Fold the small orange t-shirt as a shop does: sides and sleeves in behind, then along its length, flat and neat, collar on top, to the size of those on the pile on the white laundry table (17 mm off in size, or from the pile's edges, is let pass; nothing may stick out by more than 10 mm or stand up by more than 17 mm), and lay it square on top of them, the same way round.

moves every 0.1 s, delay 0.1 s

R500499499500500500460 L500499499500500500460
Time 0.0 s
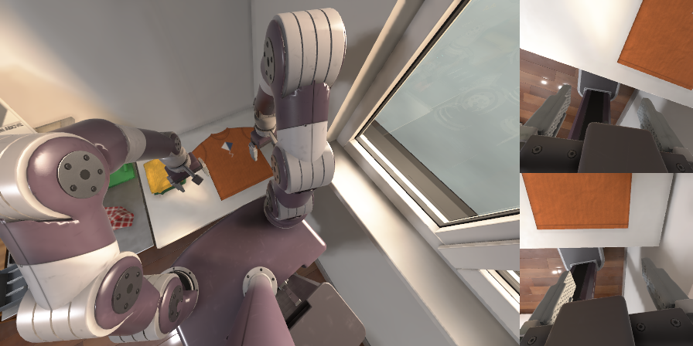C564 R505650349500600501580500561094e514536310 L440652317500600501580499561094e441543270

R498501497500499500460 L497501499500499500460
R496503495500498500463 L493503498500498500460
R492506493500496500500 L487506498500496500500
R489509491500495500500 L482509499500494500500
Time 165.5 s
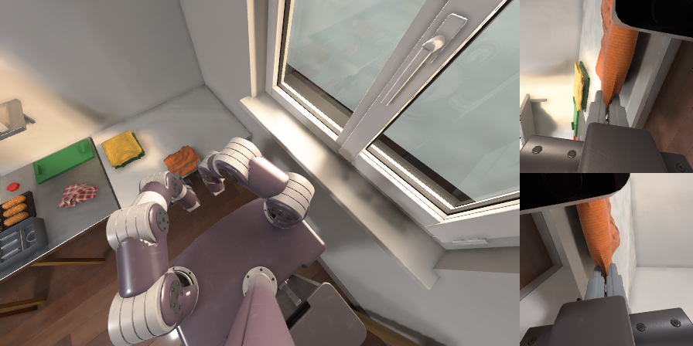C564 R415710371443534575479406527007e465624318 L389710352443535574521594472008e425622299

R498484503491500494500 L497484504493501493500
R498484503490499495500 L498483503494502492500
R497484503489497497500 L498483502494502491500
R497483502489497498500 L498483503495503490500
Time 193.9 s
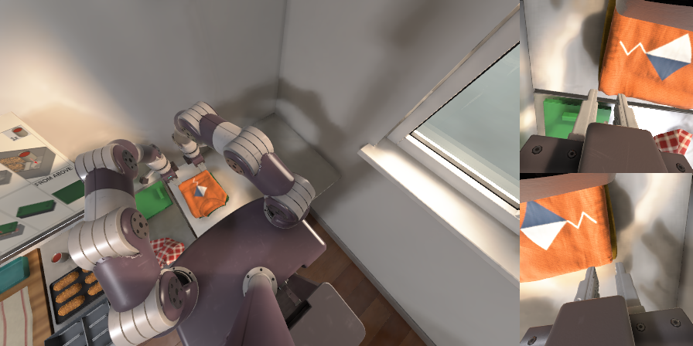C564 R425698357503600496440505580026e461589330 L400698338503600496560495420026e415588297

hold
R503498495 L502498496
R507497490500500501500 L505497493
R510497485 L507496489501500501500
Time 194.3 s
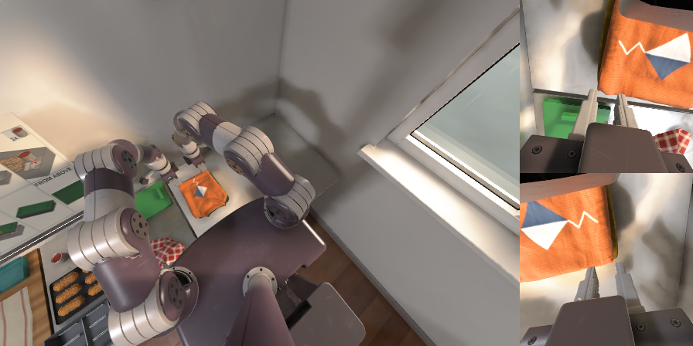C564 R426698356503600497440505580026e462589329 L400698336503600496560495420026e415588296

R513497481 L509495485
R515497477 L511494482
R516498475501500500500 L511494481
R517499475 L510494480501500500500
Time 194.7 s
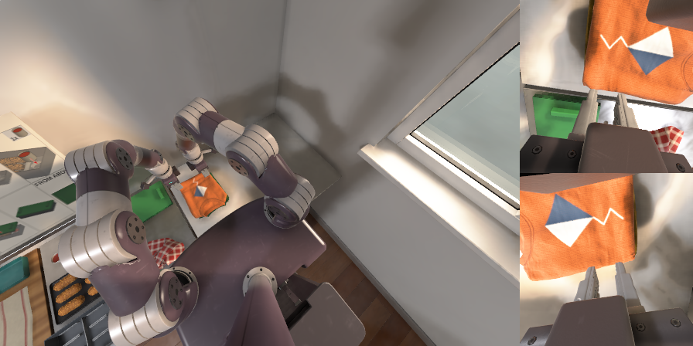C564 R431697347502600497440504580026e463583326 L404696330502600497560496420026e417582295

R518500474500500501500 L510493480
R517501475 L510492481500500501500
R516502476500499500500 L510492481500500501500
R514504478501500500500 L510492481
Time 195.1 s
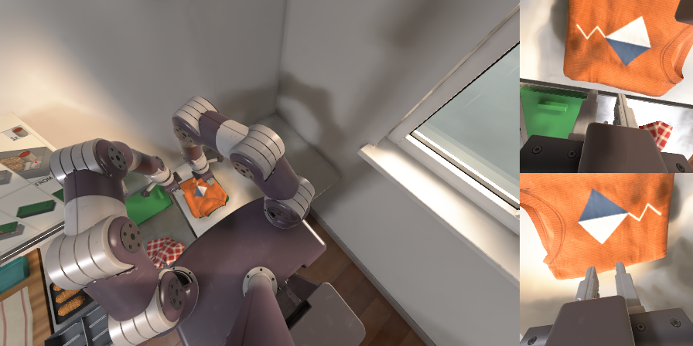C564 R439697336501600498440502580026e465578321 L408693322501600498560498420026e419576291

R511506481 L510491480500500500500
R508508487 L509491480
R507511491 L509491481501500500500
R504512495501500501500 L509492483
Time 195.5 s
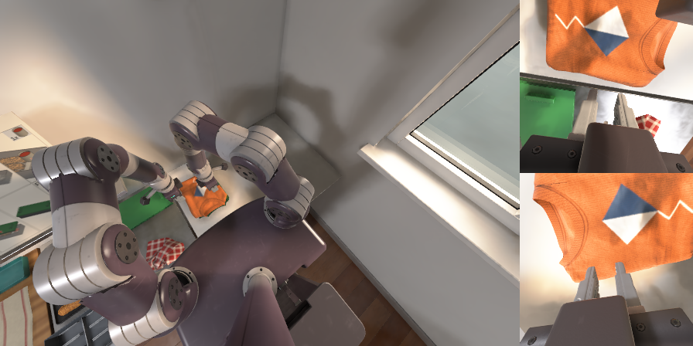C564 R443701330501600499440502580026e464578318 L412689313501600499560499420026e421569287

R502513497 L508492485500500501500
R501513498 L506494488
R501512499 L504496491500500500500
R501507500 L503497495
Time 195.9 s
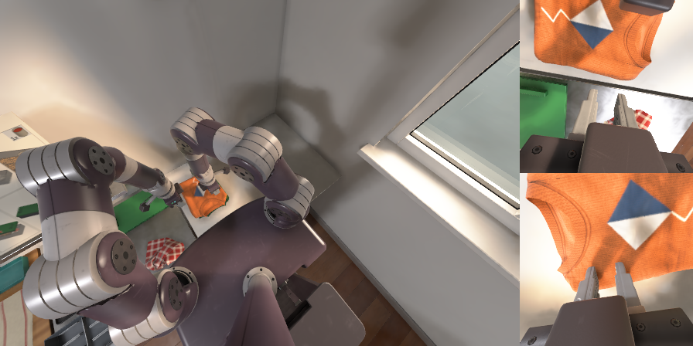C564 R443707328500600500440501580026e462583318 L414687308500600500560500420026e423565284

hold
hold
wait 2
R500500499
R500501499
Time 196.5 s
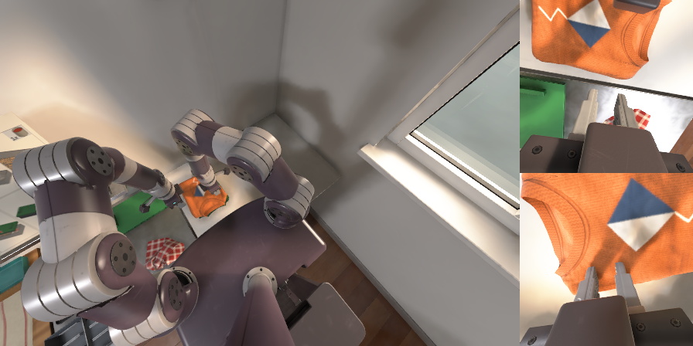C564 R444708329500600500440500580026e462584318 L415686307500600500560500420026e423564283

R501502500
R501502500
R501502499
R501502499
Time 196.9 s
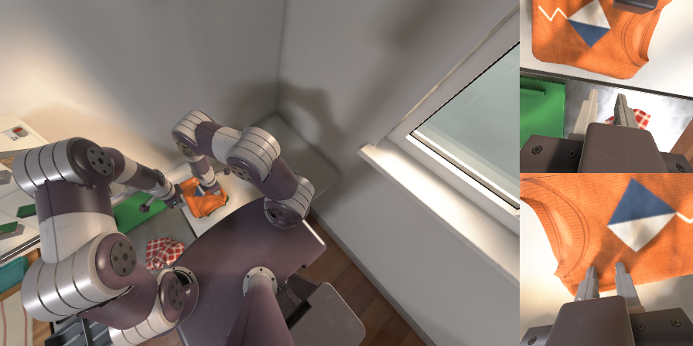C564 R444709329500600500440500580026e462585318 L415686307500600500560500420026e423564283

R500502499
R500502500
R501502500
R501502500
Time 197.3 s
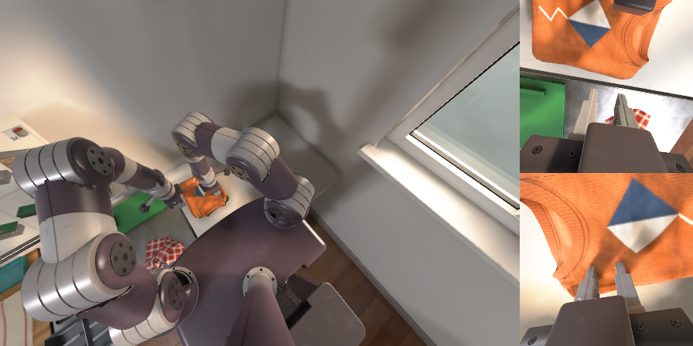C564 R444710329500600500440500580026e461586319 L415686307500600500560500420026e423564283

R501502499
R501502499
hold
hold
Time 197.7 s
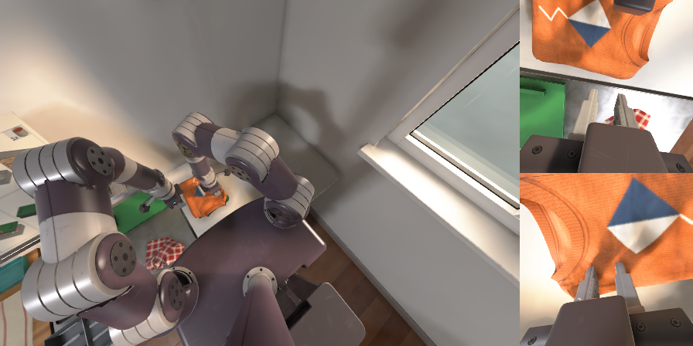C564 R444711329500600500440500580026e461587319 L415686307500600500560500420026e423564283

R501502500
hold
R501501499
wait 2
R501497500
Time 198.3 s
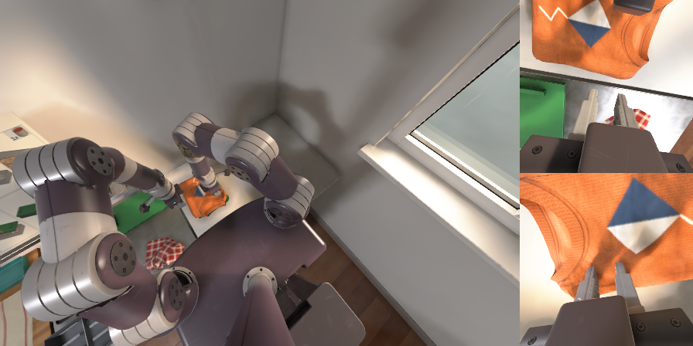C564 R443711329500600500440500580026e461587319 L415686307500600500560500420026e423564283

R501493500501499501500
R501490500
R501486500500500500500
R501484499
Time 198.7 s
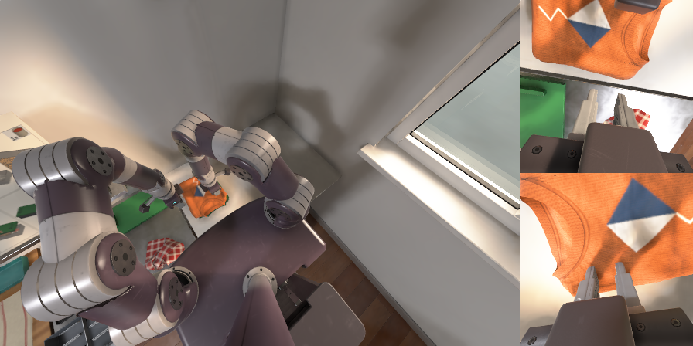C564 R444709329499600501439499579026e462585318 L415686307500600500560500420026e423564283

R500482499
R501483499
R501486500
R500492500
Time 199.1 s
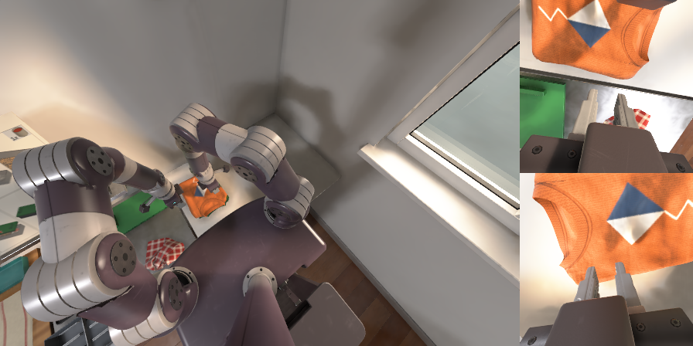C564 R444702329499600500439499580026e464578317 L415686307500600500560500420026e423564283

hold
hold
hold
R502494499500500500540 L500496499500500500540
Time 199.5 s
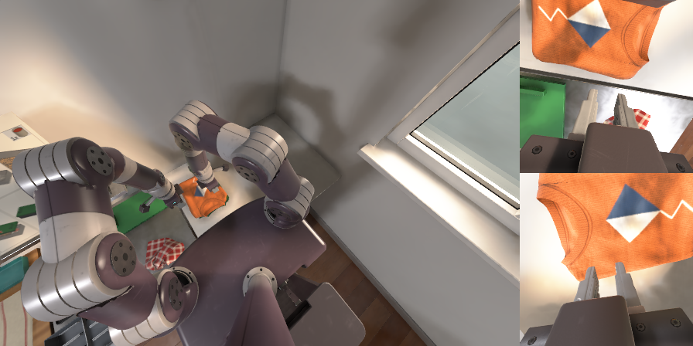C564 R443700329500600500439500580026e465577317 L415686307500600500560500420026e423564283

R504487499500501500540 L500492497500500501540
R506480499500501500540 L500487495500500501540
R508474499500500500514 L501484492500500500516
R511472499 L500483491
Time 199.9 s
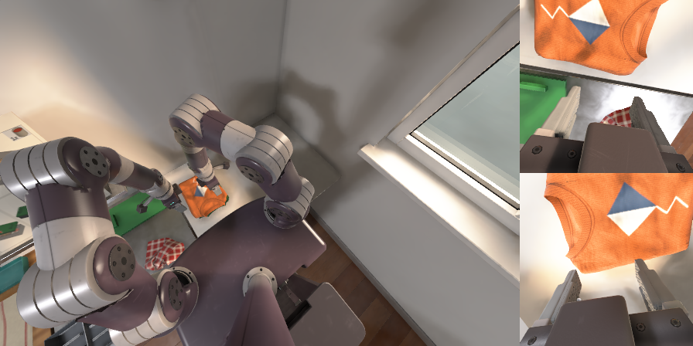C564 R445693329499600500440499580080e467572316 L414682306499600500560500420080e424561281

R514473500 L499484489
R516474501 L498485487
R518475501 L498485485
R521478501 L498486483
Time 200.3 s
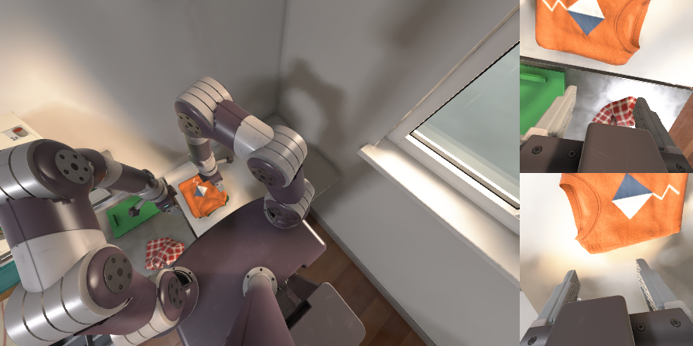C564 R451681329499600500440499580080e475562314 L413675301500600500560500420080e424555275

R524479501 L498488482
R526481502 L498489480
R528483503 L498490478
R529485503 L497492478
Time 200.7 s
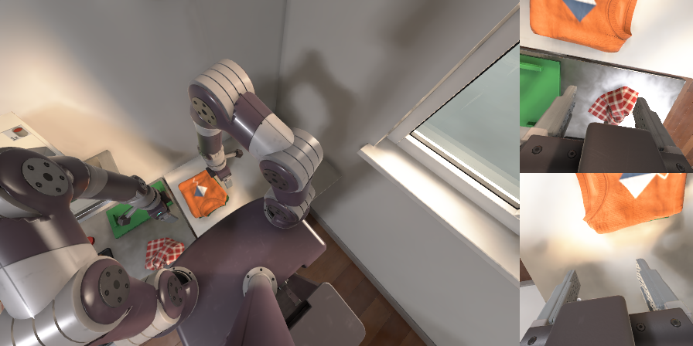C564 R462673330499600500440499580080e484553312 L412670293500600500560500420080e425550268

R529487503 L497493479
R524491502 L498495483
R517494501500500499500 L499497487
R509497501 L499498493
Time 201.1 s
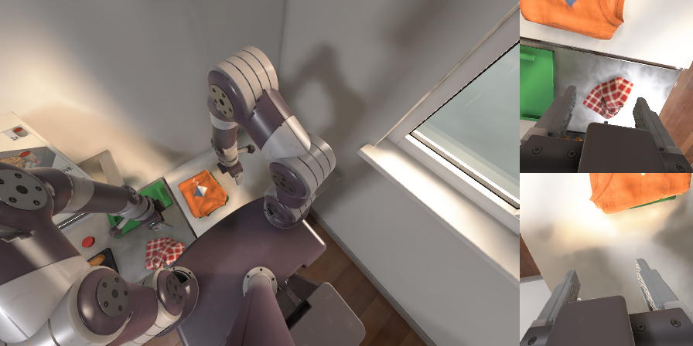C564 R473668331499600500440499580080e493548311 L410668285500600500560500420080e424546262

R503499500
hold
hold
L501499499
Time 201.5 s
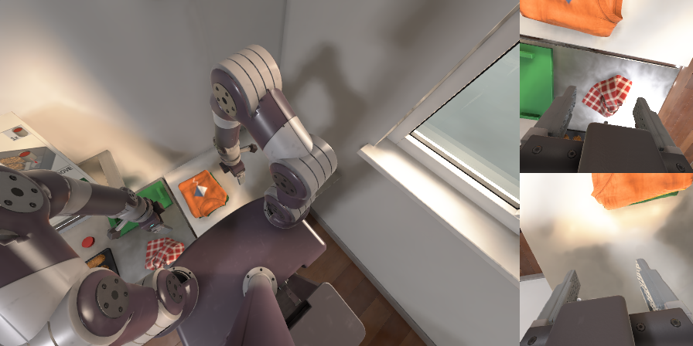C564 R474667332500600500440500580080e495547311 L410668284500600500560500420080e424546261

hold
hold
hold
hold
hold
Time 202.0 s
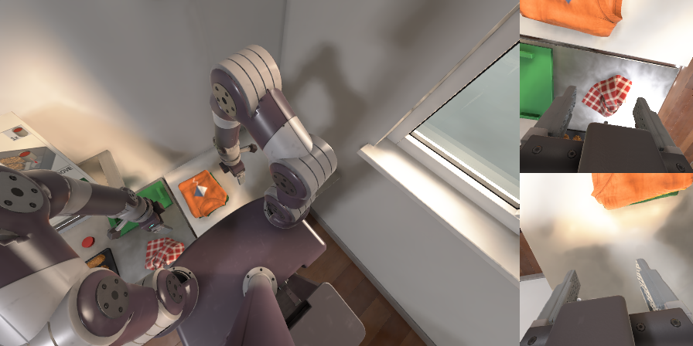C564 R474667332500600500440500580080e495547311 L410667284500600500560500420080e424546261

hold
hold
hold
hold
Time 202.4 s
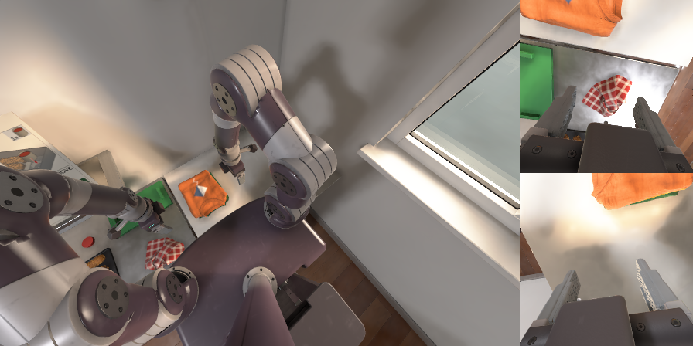C564 R474668332500600500440500580080e495547311 L410667284500600500560500420080e424546261

done
